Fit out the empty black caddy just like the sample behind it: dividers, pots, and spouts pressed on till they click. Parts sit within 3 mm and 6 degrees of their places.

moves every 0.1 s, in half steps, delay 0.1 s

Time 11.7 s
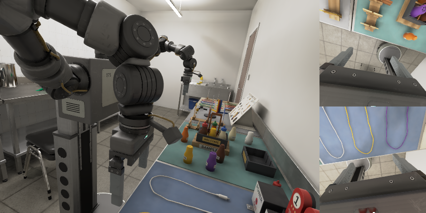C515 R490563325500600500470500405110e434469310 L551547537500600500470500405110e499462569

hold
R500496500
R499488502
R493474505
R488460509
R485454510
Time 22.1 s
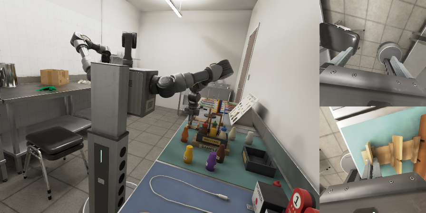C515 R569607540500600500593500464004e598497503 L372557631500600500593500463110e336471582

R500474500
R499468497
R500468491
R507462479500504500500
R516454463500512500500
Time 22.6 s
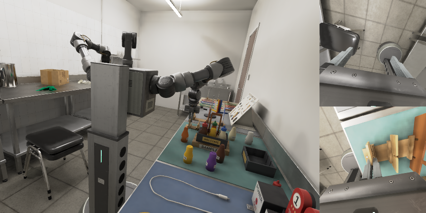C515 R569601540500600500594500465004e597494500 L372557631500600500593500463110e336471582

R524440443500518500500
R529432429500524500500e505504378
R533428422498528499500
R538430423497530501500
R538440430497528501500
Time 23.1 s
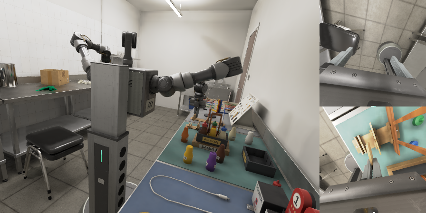C515 R575585525500600501586501449004e598493472 L372557631500600500593500463110e336471582

R535452439498524499500e488524418
R536456442496524498500e473488428
R542452439498528499500e454458425
R551450432498532499500e438438421
R562454424498534499500e425422429
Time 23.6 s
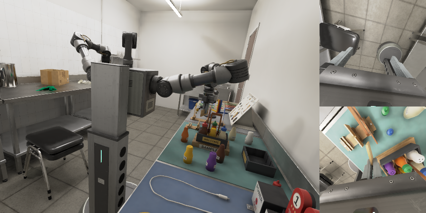C515 R585571509499600500572501430004e593496448 L372557631500600500593500463110e336472582

R570460422498536499500e419416447
R575468425500538500500e424420468
R579478425500538500500e442438482
R581490421499538497500e465470485
R581500419499538497500
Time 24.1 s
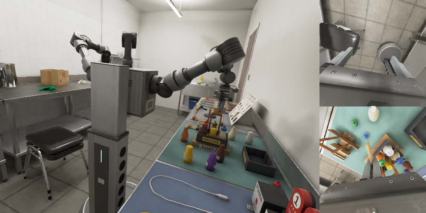C515 R603562489499600500545501411004e575477436 L372557631500600500593500463110e336472582

R573512417498538499500
R568522412498538499500
R559534412498536499500
R553542411498536499500
R544548410498536499500
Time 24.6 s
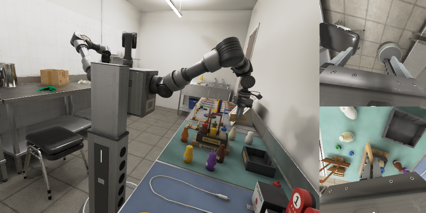C515 R622565466499600501512501401004e573480431 L372557631500600500593500463110e336472582

R537552411498534499500
R533558411500532500500
R528560411500530500500
R523562412498528499500
R521560416498526499500
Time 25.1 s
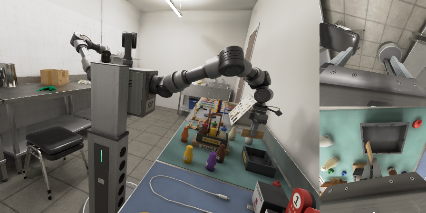C515 R632579442499600501481501402004e575489425 L372557631500600500593500463110e336472582

R515554431498520499500
R511546447500514500500
R506534469500508500500
R502522488500504500500
R499510497
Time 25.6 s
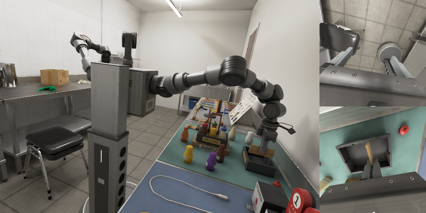C515 R636592425500600501466501406004e577498422 L372557631500600500593500463110e336472582

hold
hold
hold
hold
R500500500499500502500
R497500501502500505500
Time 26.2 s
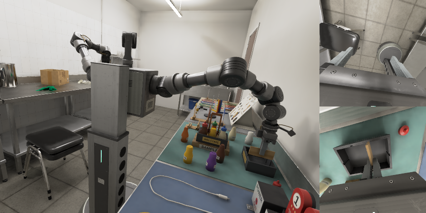C515 R636593424500600500465500406004e577499422 L372557631500600500593500463110e336472582

R496502503502500505500
R497506501
R500508500499500502500
R500508500
R501506498
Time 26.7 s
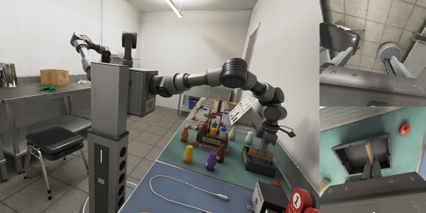C515 R635594425496600501465499406004e579500423 L372557631500600500593500463110e336472582

R503506499
R503506499
R502508501
R500512500
R500516500501500498500
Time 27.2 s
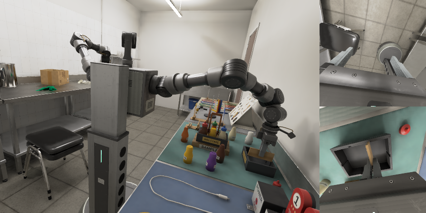C515 R635595424497600500465499406004e580501423 L372557632500600500593500463110e336471582

R502516501
R501512503499500497500
R501510503
R501512503499500497500
R501512503
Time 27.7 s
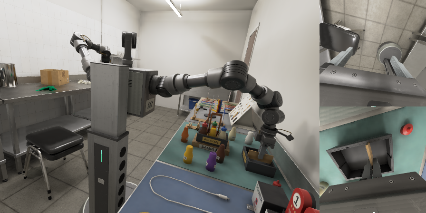C515 R635599424498600500464499407004e579502422 L372557631500600500593500463110e336472582

R501512503
R502512501501498498500
R500512500
R501512503
R501512503
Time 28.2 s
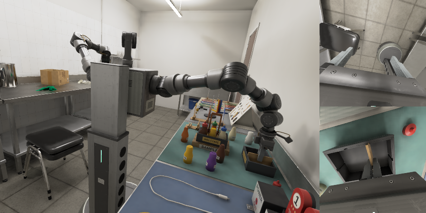C515 R635602424500600500465500406004e579504421 L372557631500600500593500463110e336472582

R501514503
R501514503
R501512503
R501512503500500500500
R501510503
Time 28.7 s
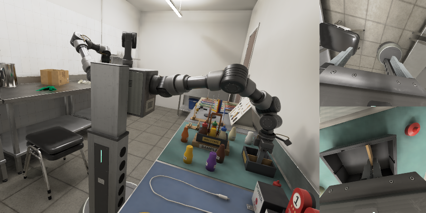C515 R635605424500600500465500406004e580506421 L372557631500600500593500463110e336472582

hold
R502502501
hold
hold
R501500503500500500515
hold
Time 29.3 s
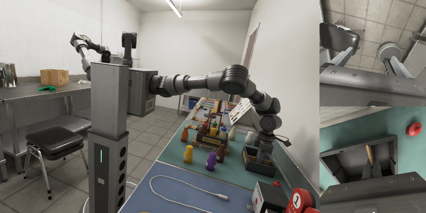C515 R635606424500600500465500406004e580506421 L372557631500600500593500463110e336472582

hold
hold
R499500497
hold
hold
